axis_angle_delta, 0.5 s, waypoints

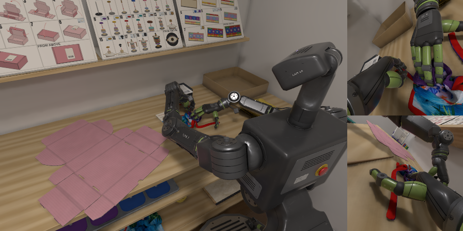R 545 -21 734, 9 38 -92, 20 90 39, 80, tips 112 26 67, 21 116 120, 4 125 121, -13 114 119, -29 102 103. L 643 26 761, 3 -6 -100, -41 91 -7, 8, tips 20 -62 114, 21 -87 125, 4 -82 124, -10 -38 58, -21 -38 55. Base. Camera -291 546 1466, 75 -34 -57, -40 -91 2

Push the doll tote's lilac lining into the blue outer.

right position: 0.0 0.0 -0.3; rotation: -0.73 0.66 0.19 0.8; gripper: 7.8; thumb: 0.0 0.0 -0.1; index: 0.0 -0.3 0.1; middle: 0.0 -0.1 0.0; ring: 0.0 -0.1 0.0; little: 0.1 0.1 0.0
left position: -0.3 -2.8 -0.4; rotation: 0.14 0.27 -0.95 2.2; gripper: 0.9; thumb: 0.0 0.0 0.0; index: 0.0 0.0 0.0; middle: 0.0 -0.4 0.1; ring: 0.0 0.0 0.0; little: 0.1 0.1 0.1
base: 0.0 0.0 0.0
